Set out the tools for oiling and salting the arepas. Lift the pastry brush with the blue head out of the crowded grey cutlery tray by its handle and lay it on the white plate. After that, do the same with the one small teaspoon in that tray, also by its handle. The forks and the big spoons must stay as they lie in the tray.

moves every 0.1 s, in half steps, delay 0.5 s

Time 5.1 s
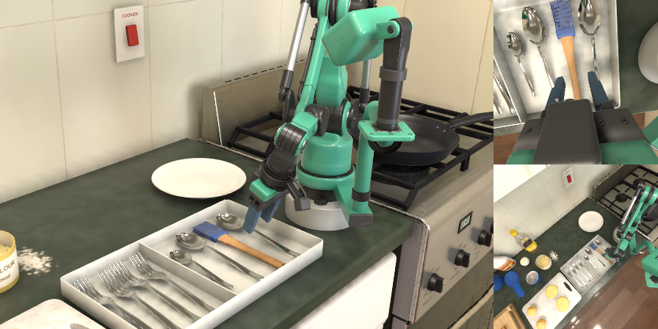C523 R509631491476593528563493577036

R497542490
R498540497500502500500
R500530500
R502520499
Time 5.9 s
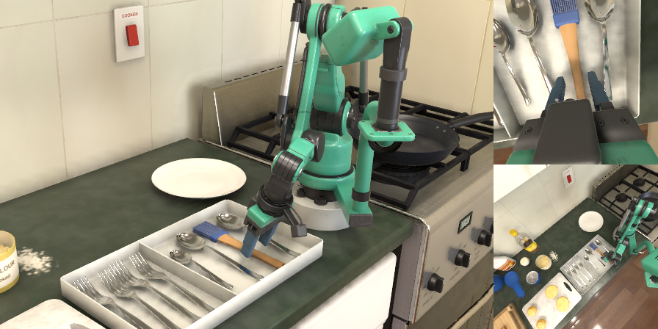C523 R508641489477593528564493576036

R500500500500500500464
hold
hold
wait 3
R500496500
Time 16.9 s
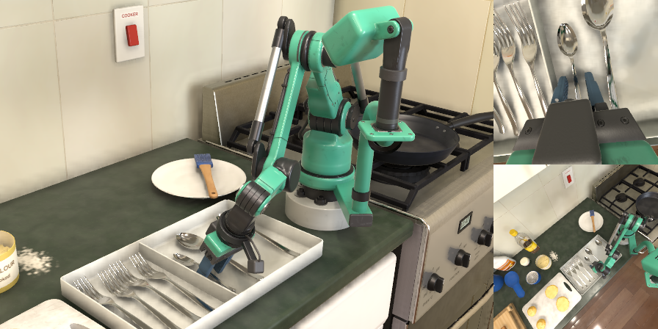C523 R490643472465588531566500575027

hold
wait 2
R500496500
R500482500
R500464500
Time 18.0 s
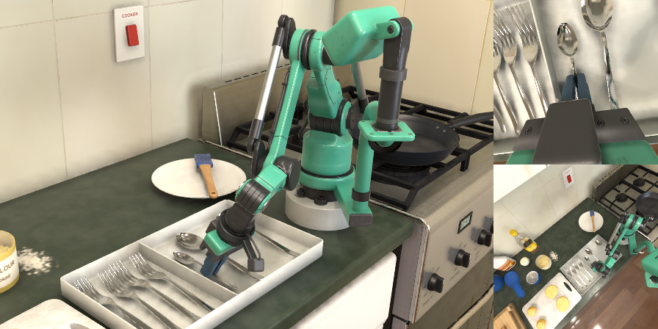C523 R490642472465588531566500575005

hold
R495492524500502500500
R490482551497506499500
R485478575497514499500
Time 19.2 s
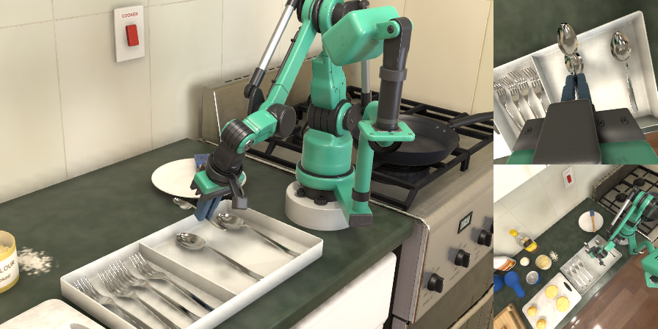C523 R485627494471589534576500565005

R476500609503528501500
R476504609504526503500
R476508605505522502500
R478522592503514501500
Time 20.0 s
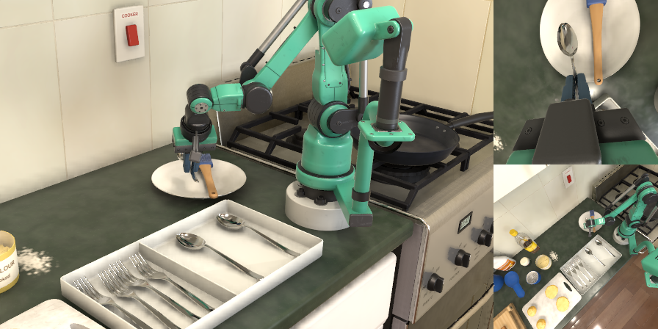C523 R475627541488589544596500527005

hold
R499502498
hold
R500500500
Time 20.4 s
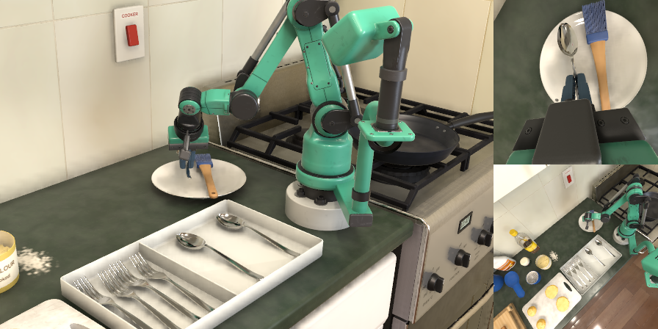C523 R472634557491588546598500520005

R500500500
R500510500
R500520500
R500524500
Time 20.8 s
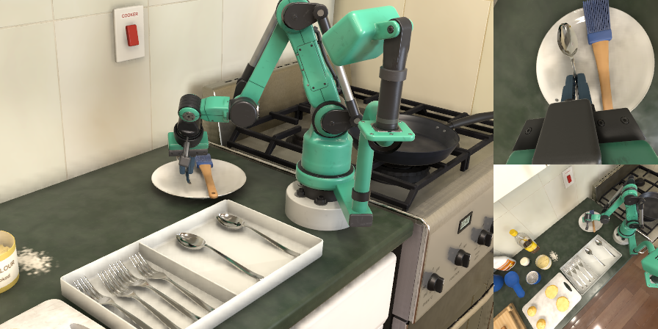C523 R472636557491588546598500520005

R500520500
R500514500
R500510500500500500519
hold
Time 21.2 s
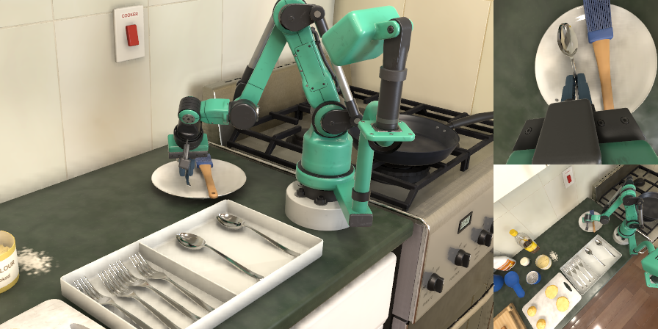C523 R472638557491588546598500520005

hold
R500500500
hold
hold
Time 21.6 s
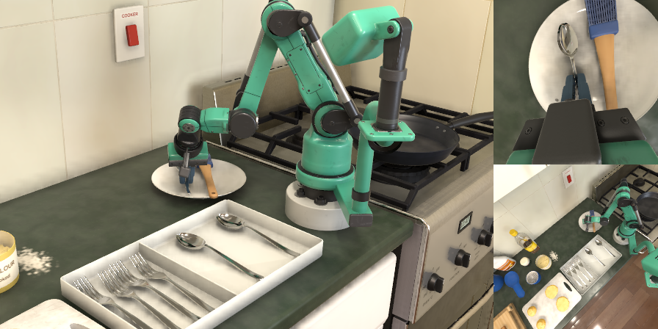C523 R472642557491588546598500520005

R500496500
R500476500
R499454498498498501540
R498438497496496514540
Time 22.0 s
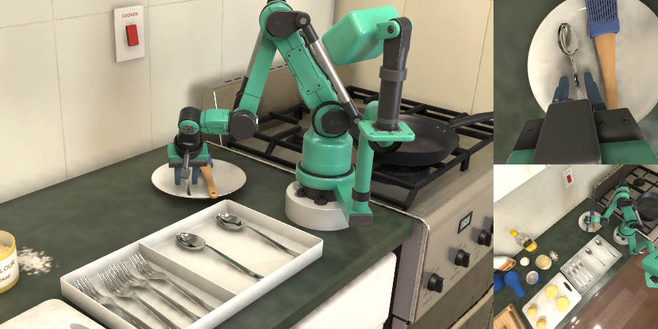C523 R472642557491588546598500520024

R496432493493494529540
R494434490493492536540
R494436485493490536530
R495438482492490534500
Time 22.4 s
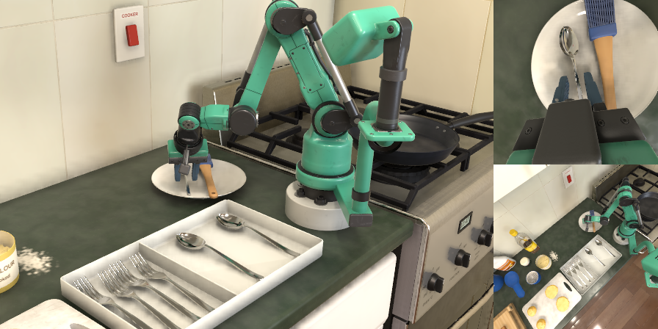C523 R472639557490588546598500520024

R497442483492492532500
R498462488496496521500
hold
hold
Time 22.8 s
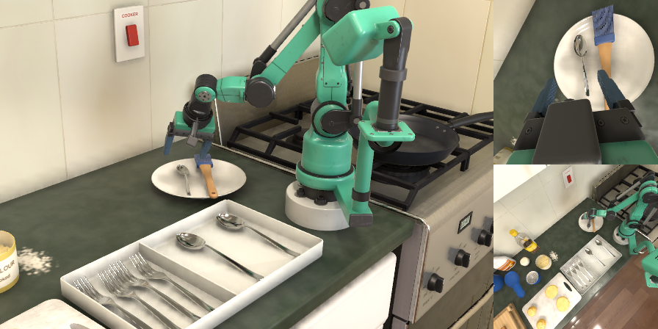C523 R471624555470586541595521524074

hold
hold
hold
hold
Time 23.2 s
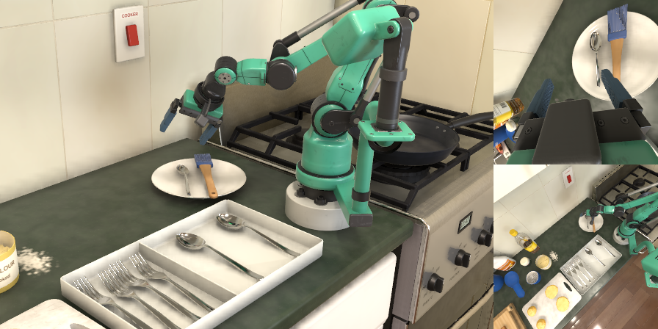C523 R470614552453581535588539527076

hold
hold
hold
hold
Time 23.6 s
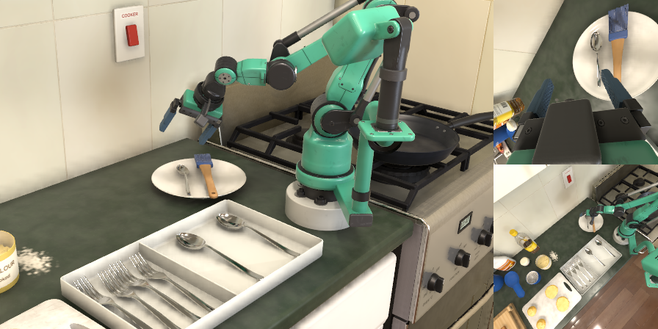C523 R470614552453581535588539527076

hold
hold
hold
hold
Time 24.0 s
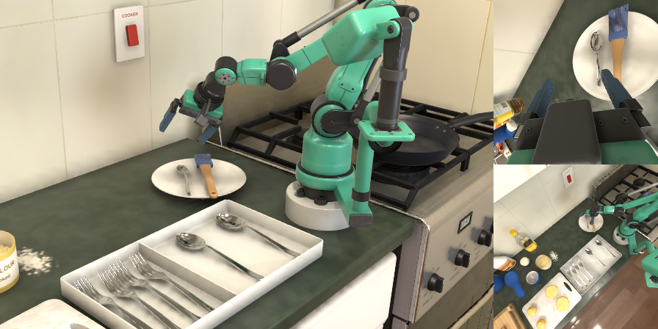C523 R470614552453581535588539527076

done
